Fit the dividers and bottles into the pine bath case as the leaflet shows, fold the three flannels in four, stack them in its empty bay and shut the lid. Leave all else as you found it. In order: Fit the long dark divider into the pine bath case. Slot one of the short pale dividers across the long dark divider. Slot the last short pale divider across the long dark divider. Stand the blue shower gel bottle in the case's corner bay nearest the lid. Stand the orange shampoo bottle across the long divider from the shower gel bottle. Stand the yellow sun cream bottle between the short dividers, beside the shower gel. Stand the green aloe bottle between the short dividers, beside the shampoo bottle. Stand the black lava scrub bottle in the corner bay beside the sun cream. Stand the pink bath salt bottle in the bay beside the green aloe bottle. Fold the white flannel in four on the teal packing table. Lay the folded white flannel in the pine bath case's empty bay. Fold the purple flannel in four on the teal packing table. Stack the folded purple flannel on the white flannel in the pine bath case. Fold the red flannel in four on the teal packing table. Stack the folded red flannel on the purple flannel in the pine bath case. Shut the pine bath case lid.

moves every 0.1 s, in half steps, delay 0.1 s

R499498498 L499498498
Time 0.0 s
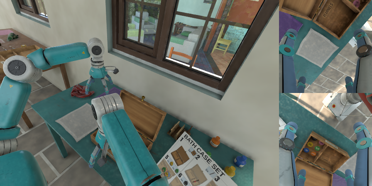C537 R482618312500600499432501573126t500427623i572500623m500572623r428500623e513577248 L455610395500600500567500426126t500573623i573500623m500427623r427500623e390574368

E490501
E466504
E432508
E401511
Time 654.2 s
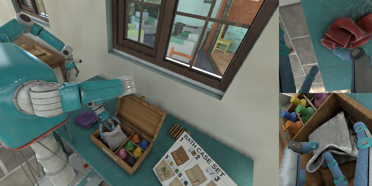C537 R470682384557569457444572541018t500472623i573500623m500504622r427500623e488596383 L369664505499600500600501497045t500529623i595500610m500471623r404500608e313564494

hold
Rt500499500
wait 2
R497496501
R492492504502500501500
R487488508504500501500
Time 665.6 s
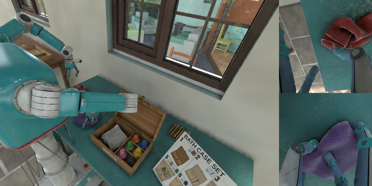C537 R429697412479597512416475548018t500474627i573500623m500505622r427500623e493610370 L369664505499600500600501497045t500529623i595500610m500471623r404500608e313564494

Rt500515496
Rt500515496
Rt500513496
hold
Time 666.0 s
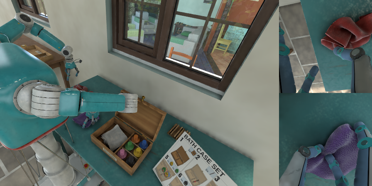C537 R429697412479597512416475548008t500487625i573500623m500509623r427500623e493610369 L369664505499600500600501497045t500529623i595500610m500471623r404500608e313564494

hold
hold
R498498499
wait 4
R500496500
R501492498498500499500
R501486496499500497500
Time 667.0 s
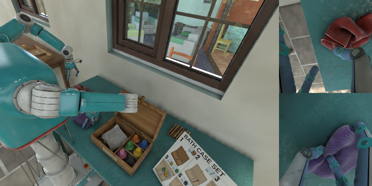C537 R429697412478597512416475548008t500489625i573500623m500510624r427500623e493610369 L369664505499600500600501497045t500529623i595500610m500471623r404500608e313564494

R503480497499502497500
R506472496499504497500
R507466492
R509462492499502497500
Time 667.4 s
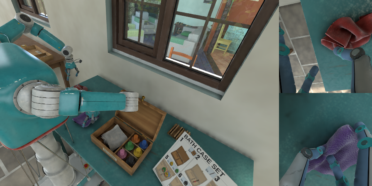C537 R430693411480597511416477549007t500490624i573500623m500511624r427500623e494607369 L369664505499600500600501497045t500529623i595500610m500471623r404500608e313564494

R511462491497504495500
R514462488497504495500
R517466487497504495500
R518468485496502494500
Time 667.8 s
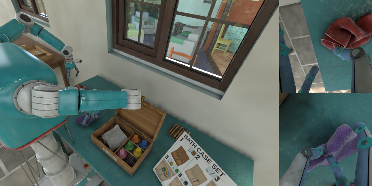C537 R433686409483598510416480551007t500490624i573500623m500511624r427500623e497602368 L369664505499600500600501497045t500529623i595500610m500471623r404500608e313564494

R520468483496502494500
R521470482497504495500
R523472480497504495500
R523474480496502494500
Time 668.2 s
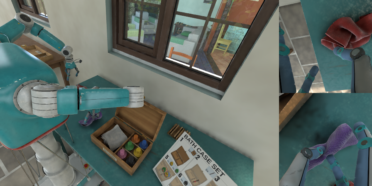C537 R437679406487599508417485554007t500490624i573500623m500511624r427500623e500596366 L369664505499600500600501497045t500529623i595500610m500471623r404500608e313564494

R523476480496502494500
R526478479497504495500
R528482478497504497500
R529486476497502497500
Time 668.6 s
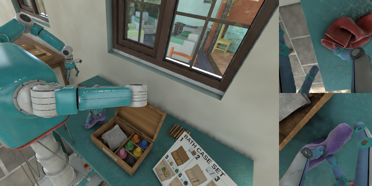C537 R443675402491599506418489556007t500490624i573500623m500511624r427500623e502591361 L369664505499600500600501497045t500529623i595500610m500471623r404500608e313564494

R529490476497502495500
R529492476497502495500e510480476
R531494474497502495500e508480475
R531494474497502497500
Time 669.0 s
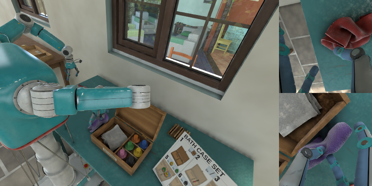C537 R449673397494600504419493558007t500490624i573500623m500511624r427500623e505587356 L369664505499600500600501497045t500529623i595500610m500471623r404500608e313565494

R531496474497502497500
R531500474497502497500
R531500476497502495500
R531500476
